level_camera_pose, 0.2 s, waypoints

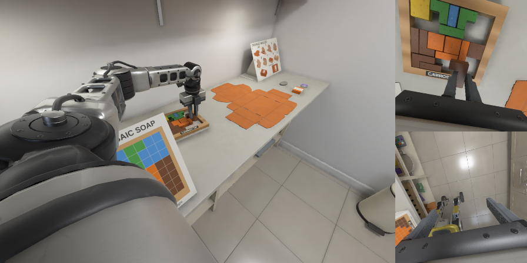R 413 106 -60, 0 100 0, 66 0 -75, 110. L -21 409 580, 1 100 0, 85 -1 53, 18. Base. Head 49 42. Camera 499, 0 67 74, 100 0 0
R603526235500600500566500425110 L495602395501600500585499553018 B500500500 E500500

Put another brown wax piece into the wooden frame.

L500603399501600501585499553000
